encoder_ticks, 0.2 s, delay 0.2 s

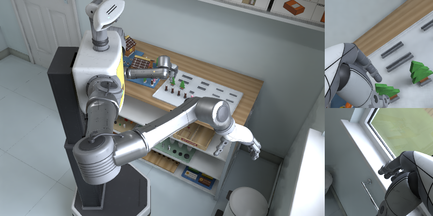R joints 78 108 -66 128 86 -61 46, 543 -444 495, 0 0 -100, 100 0 0, 104, tips 9 -10 133, 25 112 135, 7 113 135, -11 113 131. L joints -13 27 -3 116 -11 -85 69, 417 515 62, 3 4 -100, -49 -87 -5, 15, tips 15 -29 134, 16 -73 135, 7 -47 80, -11 -43 71. Torso joints 842. Base. Camera 251 -1039 1265, 5 72 -69, 100 -3 4
2938,3273,1299,3499,3023,1353,2568,104,9,-10,133,25,112,135,7,113,135,-11,113,131,1900,2358,2019,3370,1926,1079,2835,15,15,-29,134,16,-73,135,7,-47,80,-11,-43,71,842,0,0,2048

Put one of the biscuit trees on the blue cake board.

2938,3273,1299,3499,3023,1353,2568,104,9,-10,133,25,112,135,7,113,135,-11,113,131,1900,2358,2019,3370,1926,1079,2835,7,16,-35,134,17,-67,135,7,-47,80,-11,-43,71,842,0,0,2048
